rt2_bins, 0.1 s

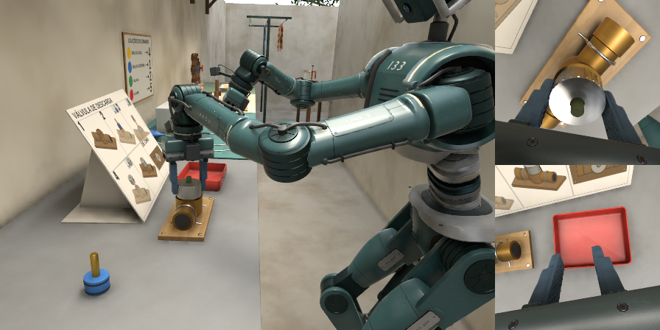R 552 -139 982, 48 9 -87, 18 -98 0, 36. L 566 110 884, 0 1 -100, -85 -52 0, 57. Base. Camera 332 897 1203, 11 -95 -31, -99 -13 3

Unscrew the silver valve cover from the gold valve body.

0 128 128 128 128 128 128 172 128 128 128 128 128 125 145 128 128 128
